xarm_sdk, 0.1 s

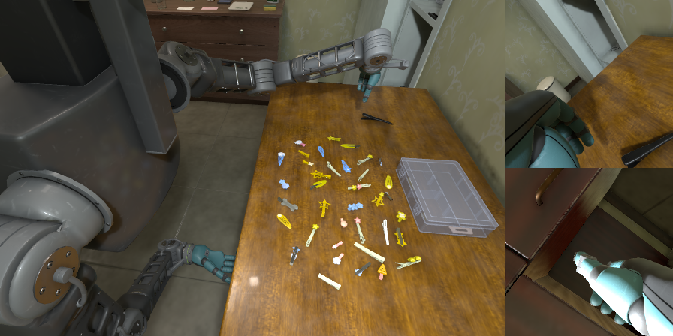R 189 35 616, 71 0 70, 70 0 -71, 0, tips 65 95 80, 23 81 105, 4 85 111, -13 79 105. L 579 555 891, 0 4 -100, -22 -97 -4, 50, tips 15 -14 124, 20 -80 125, 4 -79 125, -12 -80 122. Base. Camera 324 -344 1355, -12 71 -69, 99 15 -2
right.set_servo_cartesian([189.3, 35.4, 615.7, -45.2, 0.2, -90.1])
right.set_gripper_position(0)
right.move_thumb(64.7, 95.3, 80.2)
right.move_index(23.1, 80.6, 104.8)
right.move_middle(4.4, 84.6, 111.2)
right.move_ring(-13.0, 78.9, 105.4)
left.set_servo_cartesian([579.3, 555.3, 891.0, -177.5, 0.4, -12.7])
left.set_gripper_position(445)
left.move_thumb(14.6, -14.4, 124.2)
left.move_index(20.5, -80.1, 125.0)
left.move_middle(4.2, -79.1, 125.1)
left.move_ring(-12.3, -80.0, 121.6)
base.move(0.0, 0.0, 0.0)

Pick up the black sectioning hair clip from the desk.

right.set_servo_cartesian([188.4, 35.3, 615.6, -45.3, 0.3, -90.0])
right.move_index(23.1, 80.7, 104.6)
right.move_middle(4.4, 84.5, 111.2)
right.move_ring(-13.0, 78.7, 105.4)
left.set_servo_cartesian([578.5, 555.4, 890.7, -177.5, 0.4, -12.7])
left.set_gripper_position(447)
left.move_thumb(14.4, -14.3, 124.4)
left.move_index(20.5, -79.3, 125.0)
left.move_middle(4.2, -78.6, 125.3)
left.move_ring(-12.3, -79.3, 121.5)
base.move(0.2, 0.0, 0.0)
